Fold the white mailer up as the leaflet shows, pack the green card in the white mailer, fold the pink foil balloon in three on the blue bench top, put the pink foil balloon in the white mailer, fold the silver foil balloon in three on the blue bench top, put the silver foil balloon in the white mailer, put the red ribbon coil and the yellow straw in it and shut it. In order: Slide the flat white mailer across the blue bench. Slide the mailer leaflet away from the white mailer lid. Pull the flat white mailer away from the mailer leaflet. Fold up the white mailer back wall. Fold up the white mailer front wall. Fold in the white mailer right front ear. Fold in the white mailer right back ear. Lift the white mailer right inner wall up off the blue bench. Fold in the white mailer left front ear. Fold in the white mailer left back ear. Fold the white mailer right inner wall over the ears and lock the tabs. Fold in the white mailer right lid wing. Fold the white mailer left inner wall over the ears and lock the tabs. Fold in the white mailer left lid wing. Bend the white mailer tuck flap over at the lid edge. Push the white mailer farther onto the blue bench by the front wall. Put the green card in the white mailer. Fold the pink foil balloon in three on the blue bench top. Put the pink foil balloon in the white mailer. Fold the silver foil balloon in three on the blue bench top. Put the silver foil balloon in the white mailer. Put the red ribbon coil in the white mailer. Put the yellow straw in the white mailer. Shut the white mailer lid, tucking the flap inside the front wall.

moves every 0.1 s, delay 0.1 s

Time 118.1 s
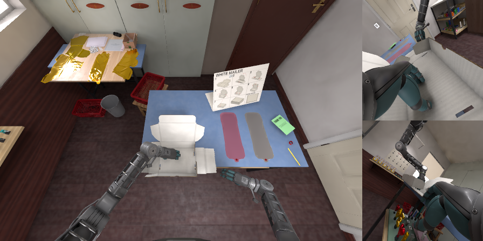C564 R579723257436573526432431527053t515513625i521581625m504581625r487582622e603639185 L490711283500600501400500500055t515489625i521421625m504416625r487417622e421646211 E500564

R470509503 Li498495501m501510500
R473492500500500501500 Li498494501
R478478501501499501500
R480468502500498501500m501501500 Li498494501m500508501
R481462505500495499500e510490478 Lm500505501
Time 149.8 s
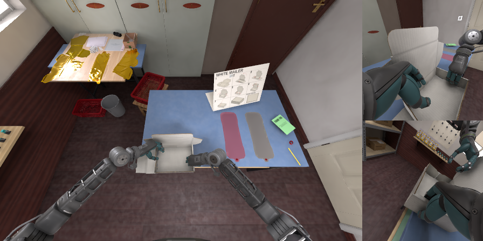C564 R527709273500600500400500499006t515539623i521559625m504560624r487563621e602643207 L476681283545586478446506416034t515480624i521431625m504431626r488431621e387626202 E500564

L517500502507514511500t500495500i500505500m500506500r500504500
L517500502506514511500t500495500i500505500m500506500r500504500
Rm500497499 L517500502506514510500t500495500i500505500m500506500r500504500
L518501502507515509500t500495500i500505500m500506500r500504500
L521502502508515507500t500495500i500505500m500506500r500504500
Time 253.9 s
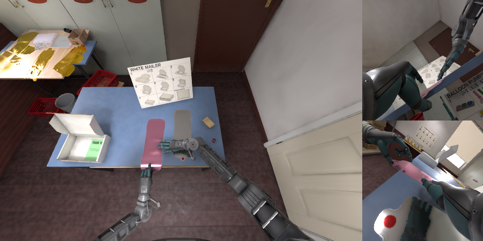C564 R493713298481598503403481512029t556604575i526643597m505654602r482645598e581645231 L459703265499550587501587450034t515488625i515421626m506456574r490460566e408635176 E500564

Lt500496500i500505500
Lt500496500i500505500
Rm501491509 Lt500496500i500505500
Lt500495500i500506500
Lt500495500i500506500
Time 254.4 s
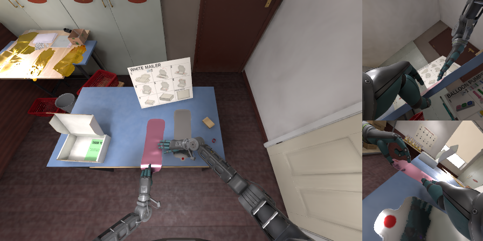C564 R493713298481598503403481512029t556604575i526643597m505654602r482645598e581645231 L459703265499550587501587450025t515482625i515429626m506456574r490460566e408635176 E500564

Lt500495500i500506500
Lt500495500i500506500
Lt500495500i500506500
Lt500495500i500506500
Lt500495500i501506500
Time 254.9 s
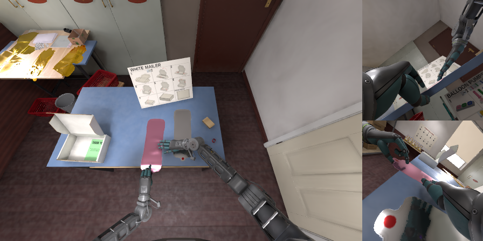C564 R493713298481598503403481512029t556604575i526643597m504653602r482645598e581645231 L459703265499550587501587450013t515475625i515437626m506456574r490460566e408635176 E500564

Lt500495500i501506500
Lt500495500i501506500
Lt500494500i501506500
Rm501491510 Lt499494500i500505500
Lt500494500i501506499
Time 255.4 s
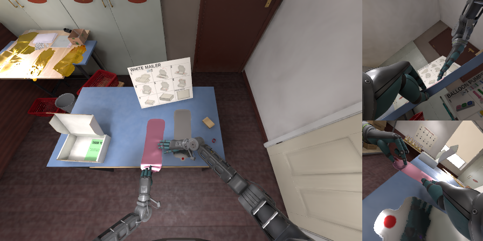C564 R493713298481598503403481512029t556604575i526643597m504653602r482645598e581645231 L459703265499550587501587450002t515468625i517446626m506456574r490460566e408635176 E500564

Lt500494500i501506498
Lt500494500
Lt500493500
Rm501490509 Lt500492499i499500500
hold
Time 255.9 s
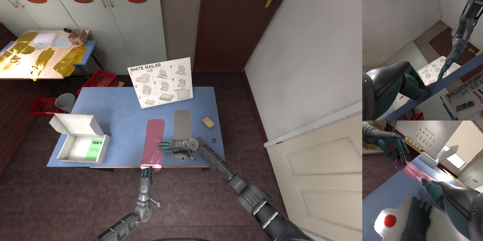C564 R493712298481598503403480512029t556604575i526643597m504654602r482645598e581645231 L459703265499550587501587450000t515462626i517448626m506456574r490460566e408635176 E500564

Lt501492497i501507498m500500499r500500499
Lt501490496i502511496m500500497r500500497
hold
Lm500500497r500500497
Lm500500497r500500497
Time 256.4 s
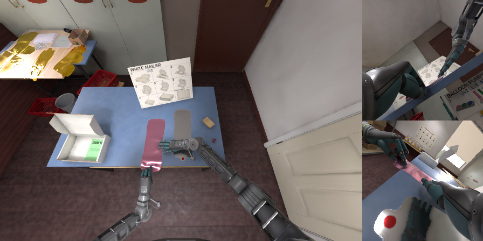C564 R493713298481598503403480512029t556604575i526643597m504653602r482645598e581645231 L459703265499550587501587450000t515460625i516446626m506456572r490460564e408635176 E500564

Lm500500497
Lm500500497r500500497
Lm500500497r500499497
Rm502491509 Lm500500497
Lm500500497r500499498
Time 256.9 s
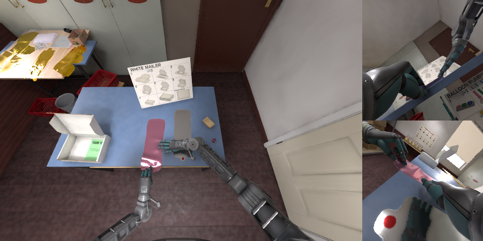C564 R493712298481598503403480512029t556604575i526643597m504653602r482645598e581645231 L459703265499550587501587450000t515460625i516446626m506456567r490459559e408635176 E500564

Lm500499498r500499499
hold
hold
Rm501492509
hold
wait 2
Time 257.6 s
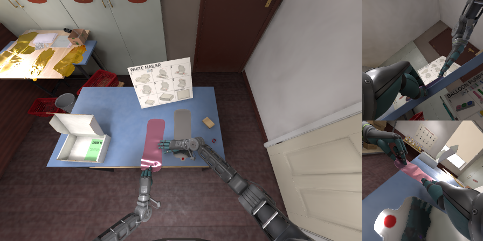C564 R493713298481598503403481512030t556604575i526643597m505654602r482645598e581645231 L459703265499550587501587450000t515460625i516446626m506455564r490458557e408635176 E500564

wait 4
Rm501491509 L499496501498500500500
L498479508492501500500
L498464515486502500500
L499465517482502500500e479478485
Rm501491509 L502476514483501500500
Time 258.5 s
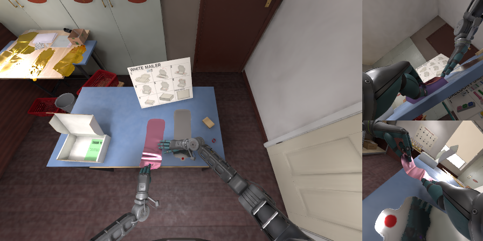C564 R493713298481598503403480512029t556604575i526643597m504653602r482645598e581645231 L458696268500559581500581441000t515460625i516446626m506455564r490458557e401630173 E500564

L502488507490500500500
L501496502
hold
hold
hold
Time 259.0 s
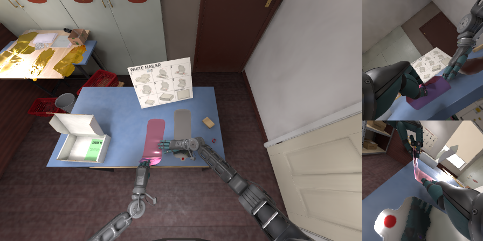C564 R493712298481598503403480512029t556604575i526643597m504653602r482645598e581645231 L459689272500571570500570429000t515460625i516446626m506455564r490458557e399626169 E500564

L500493506492500500500
L500485513484500500500
Rm501491509 L500481517482500500500e499498498
L501484517482500500500e494501511
L500487518481500501500e489505525
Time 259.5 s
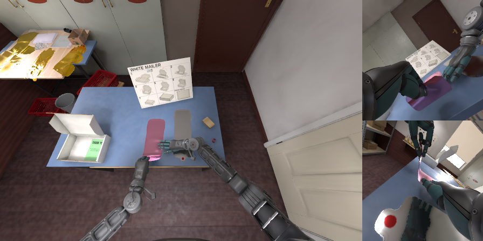C564 R493712298481598503403480512029t556604575i526643597m504653602r482645598e581645231 L459684277501584554500554416000t515460625i516446626m506455564r490458557e399625168 E500564

L501490519480500501500e487507535
L501493519480500500500e488508541
L501494519480500500500
L501494519480500500500
L501495520480500500500
